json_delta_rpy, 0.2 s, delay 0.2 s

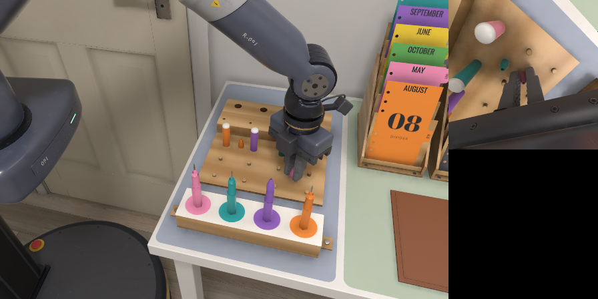R 617 60 18, 0 0 -100, 71 -71 0, 12. Base. Camera 535 -436 537, -8 72 -69, 100 10 -2

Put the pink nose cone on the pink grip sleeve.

{"arm": {"position": {"x": -26.6, "y": -16.0, "z": 31.4}, "rotation": {"roll": 1.0, "pitch": -0.1, "yaw": 5.3}, "grip": 0.09}}
